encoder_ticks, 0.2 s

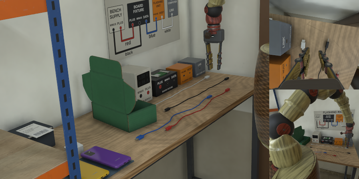R joints 11 49 25 68 0 39 45, 704 -132 74, -2 0 -100, -83 -55 1, 30. Torso joints 375. Camera -880 1121 617, 85 -43 -31, -47 -88 -7
2175,2606,2332,2817,2050,2492,2560,30,375

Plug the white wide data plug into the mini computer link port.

2158,2669,2313,2756,2057,2502,2652,30,375
